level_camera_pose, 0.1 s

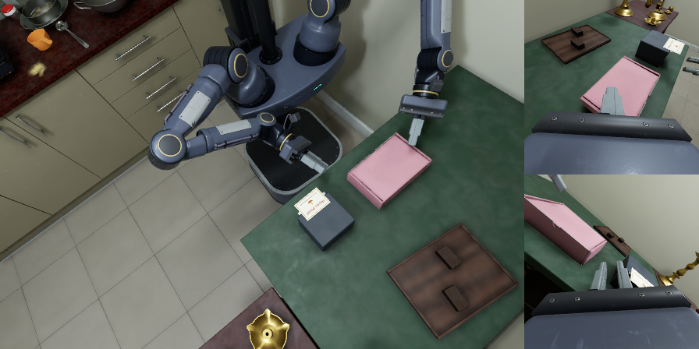R 30 844 407, 75 15 -64, -41 -66 -63, 18. L 286 819 456, -28 53 -80, -94 -1 33, 0. Base. Camera 931, -16 89 42, 98 18 0
R507711352575515436459434437018 L572705364472553420406499533000 B500500500

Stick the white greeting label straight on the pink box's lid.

R499710347571516431472417452020 L573704364466548419407499538000
